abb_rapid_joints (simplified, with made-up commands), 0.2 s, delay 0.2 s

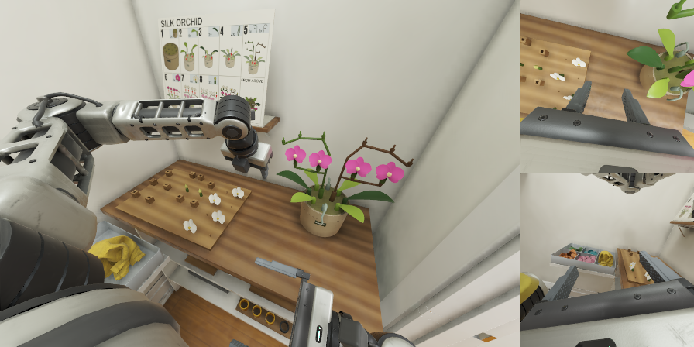R joints 31 31 -77 121 115 -24 80, 201 125 179, -24 97 2, 88 21 42, 110. L joints 104 69 -98 126 69 -83 68, 446 290 243, 48 14 -87, 18 -98 -6, 56. Torso joints 481. Base. Head 33 35. Camera 113 49 521, 68 45 -57, 55 -83 0
T_ROB_R: MoveAbsJ [31.1,31.0,-76.5,121.0,115.0,-23.9,79.5], v10, fine, tool0;
T_ROB_R: g_MoveTo 110.0;
T_ROB_L: MoveAbsJ [104.2,68.5,-97.5,125.8,68.9,-83.1,67.9], v10, fine, tool0;
T_ROB_L: g_MoveTo 55.9;
Set_torso [480.8];
Set_base [0.0,0.0,0.0];
Set_head [33.5,35.0];

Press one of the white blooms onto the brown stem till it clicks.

T_ROB_R: MoveAbsJ [31.0,31.0,-76.5,121.0,115.0,-24.0,79.4], v10, fine, tool0;
T_ROB_L: MoveAbsJ [93.8,79.7,-101.0,119.3,62.2,-63.4,61.6], v300, fine, tool0;
Set_base [-0.1,0.0,0.0];
